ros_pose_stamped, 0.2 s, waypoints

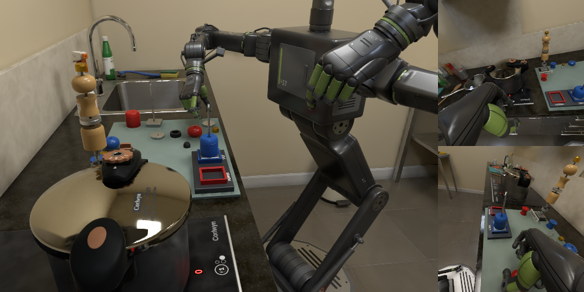R 335 -137 99, -24 27 -93, 77 63 -1, 30, tips 15 16 112, 15 78 113, 7 44 73, -10 40 65, -21 39 59. L 332 368 298, 1 -38 -92, -100 0 -1, 14, tips 15 -27 124, 15 -67 126, 6 -43 74, -10 -40 66, -22 -39 60. Base. Camera 747 791 487, -40 -80 -44, -89 45 0
right_pose: {position: {x: 0.3350, y: -0.1373, z: 0.0991}, orientation: {x: -0.421, y: -0.888, z: -0.074, w: 0.170}}
right_gripper: {position: 0.0296}
right_thumb: {thumb_x: 0.0151, thumb_y: 0.0160, thumb_z: 0.1118}
right_index: {index_x: 0.0152, index_y: 0.0777, index_z: 0.1126}
right_middle: {middle_x: 0.0065, middle_y: 0.0436, middle_z: 0.0734}
right_ring: {ring_x: -0.0100, ring_y: 0.0399, ring_z: 0.0652}
right_little: {little_x: -0.0213, little_y: 0.0389, little_z: 0.0587}
left_pose: {position: {x: 0.3317, y: 0.3682, z: 0.2980}, orientation: {x: 0.692, y: -0.695, z: 0.140, w: 0.135}}
left_gripper: {position: 0.0136}
left_thumb: {thumb_x: 0.0152, thumb_y: -0.0267, thumb_z: 0.1243}
left_index: {index_x: 0.0150, index_y: -0.0672, index_z: 0.1255}
left_middle: {middle_x: 0.0064, middle_y: -0.0434, middle_z: 0.0742}
left_ring: {ring_x: -0.0101, ring_y: -0.0399, ring_z: 0.0660}
left_little: {little_x: -0.0215, little_y: -0.0386, little_z: 0.0600}
base: {forward: 0.0000, left: 0.0000, turn_left: 0.000}

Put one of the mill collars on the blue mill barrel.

right_pose: {position: {x: 0.3135, y: -0.1813, z: 0.0926}, orientation: {x: -0.428, y: -0.884, z: -0.074, w: 0.172}}
right_gripper: {position: 0.0311}
right_thumb: {thumb_x: 0.0151, thumb_y: 0.0154, thumb_z: 0.1111}
right_index: {index_x: 0.0153, index_y: 0.0781, index_z: 0.1120}
right_middle: {middle_x: 0.0060, middle_y: 0.0436, middle_z: 0.0737}
right_ring: {ring_x: -0.0101, ring_y: 0.0404, ring_z: 0.0655}
right_little: {little_x: -0.0213, little_y: 0.0389, little_z: 0.0585}
left_pose: {position: {x: 0.3314, y: 0.3680, z: 0.2980}, orientation: {x: 0.692, y: -0.695, z: 0.140, w: 0.135}}
left_gripper: {position: 0.0141}
left_thumb: {thumb_x: 0.0154, thumb_y: -0.0264, thumb_z: 0.1243}
left_middle: {middle_x: 0.0064, middle_y: -0.0435, middle_z: 0.0744}
left_ring: {ring_x: -0.0102, ring_y: -0.0402, ring_z: 0.0653}
left_little: {little_x: -0.0213, little_y: -0.0386, little_z: 0.0601}
base: {forward: 0.0002, left: 0.0002, turn_left: 0.000}
